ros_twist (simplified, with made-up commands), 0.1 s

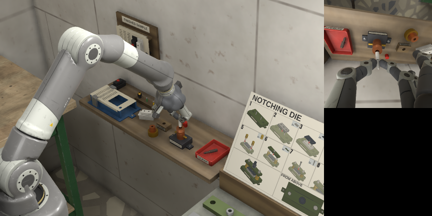R 735 208 130, 35 16 -92, -29 95 5, 2, tips 0 -14 175, 30 94 176, 0 12 178, -30 95 177. Base. Camera -141 -1206 1350, 40 71 -58, 84 -53 -6

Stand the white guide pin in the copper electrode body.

twist: {linear: {x: 0.003, y: -0.007, z: -0.023}, angular: {x: 0.08, y: 0.02, z: 0.00}}
gripper: {position: 0.000}
thumb: {thumb_x: 0.000, thumb_y: 0.000, thumb_z: 0.000}
index: {index_x: 0.000, index_y: 0.000, index_z: 0.000}
middle: {middle_x: 0.000, middle_y: 0.000, middle_z: 0.000}
ring: {ring_x: 0.000, ring_y: 0.000, ring_z: 0.000}
cmd_vel: {linear: {x: 0.000, y: 0.000}, angular: {z: 0.00}}
